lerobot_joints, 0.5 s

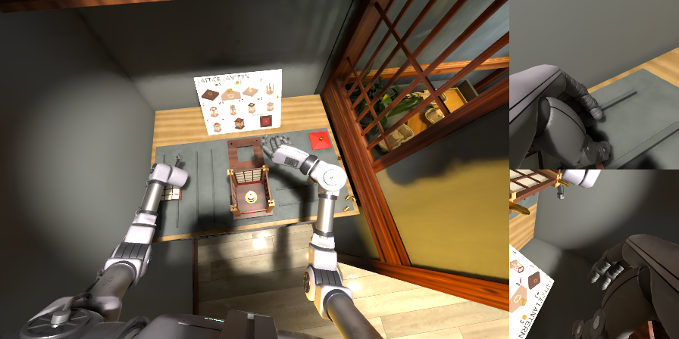R joints 8 -3 100 -110 63 36, 540 -21 353, 91 36 -22, -34 93 11, 50, tips 15 14 124, 23 79 125, 5 79 125, -11 40 66, -27 38 60. L joints 7 23 74 155 65 -69, 489 487 30, 40 13 -91, 9 -99 -11, 28, tips 15 -25 125, 22 -68 125, 5 -68 125, -11 -40 66, -27 -38 59. Torso joints 642. Base. Camera 215 7 879, 36 5 -93, 13 -99 0
{"right_j1.pos": 7.8, "right_j2.pos": -3.0, "right_j3.pos": 99.7, "right_j4.pos": -109.9, "right_j5.pos": 62.9, "right_j6.pos": 36.0, "right_grip.pos": 52, "right_thumb_x.pos": 15.1, "right_thumb_y.pos": 14.2, "right_thumb_z.pos": 124.3, "right_index_x.pos": 23.4, "right_index_y.pos": 78.9, "right_index_z.pos": 125.4, "right_middle_x.pos": 5.0, "right_middle_y.pos": 79.1, "right_middle_z.pos": 125.2, "right_ring_x.pos": -11.3, "right_ring_y.pos": 40.3, "right_ring_z.pos": 66.1, "right_little_x.pos": -27.0, "right_little_y.pos": 37.6, "right_little_z.pos": 59.6, "left_j1.pos": 6.8, "left_j2.pos": 22.8, "left_j3.pos": 74.4, "left_j4.pos": 155.0, "left_j5.pos": 64.9, "left_j6.pos": -69.4, "left_grip.pos": 29, "left_thumb_x.pos": 14.7, "left_thumb_y.pos": -25.3, "left_thumb_z.pos": 124.5, "left_index_x.pos": 22.4, "left_index_y.pos": -68.2, "left_index_z.pos": 125.2, "left_middle_x.pos": 5.0, "left_middle_y.pos": -68.2, "left_middle_z.pos": 125.1, "left_ring_x.pos": -11.3, "left_ring_y.pos": -40.3, "left_ring_z.pos": 65.6, "left_little_x.pos": -27.1, "left_little_y.pos": -37.9, "left_little_z.pos": 59.1, "t1.pos": 641.9, "forward.pos": 0.0, "left.pos": 0.0, "turn_left.pos": 0.0}

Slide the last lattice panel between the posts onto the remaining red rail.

{"right_j1.pos": 7.8, "right_j2.pos": -3.0, "right_j3.pos": 99.8, "right_j4.pos": -110.0, "right_j5.pos": 62.8, "right_j6.pos": 36.0, "right_grip.pos": 52, "right_thumb_x.pos": 15.2, "right_thumb_y.pos": 14.3, "right_thumb_z.pos": 124.3, "right_index_x.pos": 23.5, "right_index_y.pos": 78.9, "right_index_z.pos": 125.4, "right_middle_x.pos": 5.0, "right_middle_y.pos": 78.5, "right_middle_z.pos": 125.2, "right_ring_x.pos": -11.5, "right_ring_y.pos": 40.3, "right_ring_z.pos": 65.3, "right_little_x.pos": -27.2, "right_little_y.pos": 37.7, "right_little_z.pos": 59.0, "left_j1.pos": -10.2, "left_j2.pos": 24.8, "left_j3.pos": 93.2, "left_j4.pos": 155.8, "left_j5.pos": 70.5, "left_j6.pos": -64.4, "left_grip.pos": 29, "left_thumb_x.pos": 14.6, "left_thumb_y.pos": -25.2, "left_thumb_z.pos": 124.5, "left_index_x.pos": 22.1, "left_index_y.pos": -68.2, "left_index_z.pos": 125.2, "left_middle_x.pos": 5.0, "left_middle_y.pos": -68.2, "left_middle_z.pos": 125.0, "left_ring_x.pos": -11.6, "left_ring_y.pos": -40.3, "left_ring_z.pos": 64.9, "left_little_x.pos": -27.3, "left_little_y.pos": -37.9, "left_little_z.pos": 58.6, "t1.pos": 642.0, "forward.pos": 0.0, "left.pos": 0.0, "turn_left.pos": 0.0}
